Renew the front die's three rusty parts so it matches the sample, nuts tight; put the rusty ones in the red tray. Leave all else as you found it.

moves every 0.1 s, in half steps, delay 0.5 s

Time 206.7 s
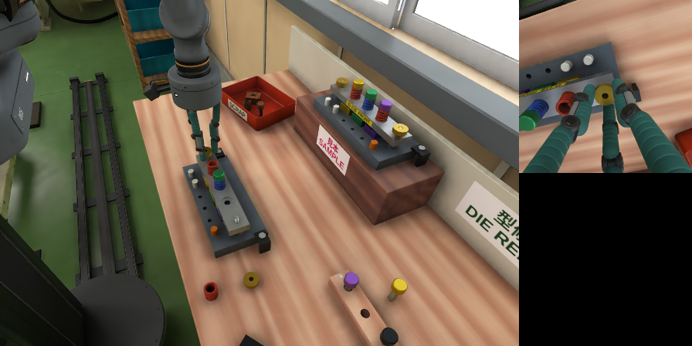C545 R469623395500600500431500572027e451494394

R498502500500612500500
R498502500500614498500e480508502
R498502500500612498500
R498502500500614500500
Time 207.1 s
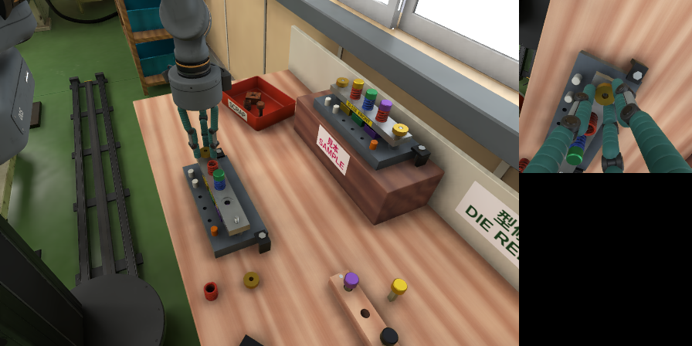C545 R470623395499600500508500600027e449494394

R498502500500614500500
R498502500500614500500
R498502500500612500500
R498500500500612500500
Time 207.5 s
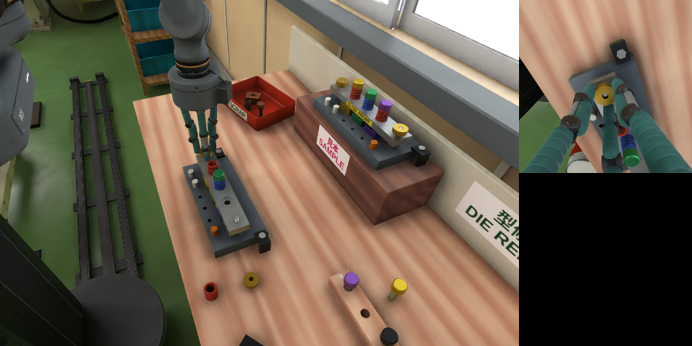C545 R469623395500600500579500561027e447495394

R498500500500604500500
R498500500500592500500
R498500500500554500500
R500500500500520500500
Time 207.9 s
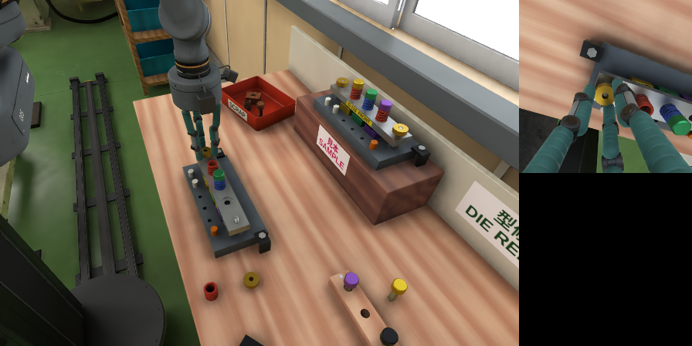C545 R469624395499600500598501482027e445496394

hold
hold
R500500500500498500510
R500500500500490500500
